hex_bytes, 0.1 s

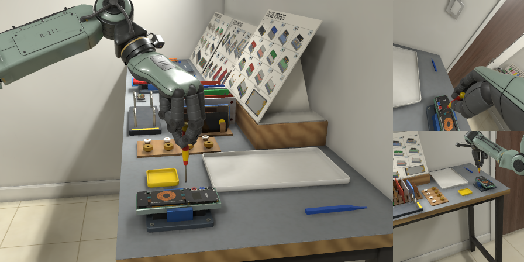R -24 274 703, 10 99 -8, 78 -12 -62, 1, tips 21 45 148, 31 67 150, 7 63 149, -14 50 69. Base. Camera 425, 0 35 94, 100 0 0

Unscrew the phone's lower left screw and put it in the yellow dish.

8168098017EE7C69F8FFF800800800800800800800800800800800800800800800
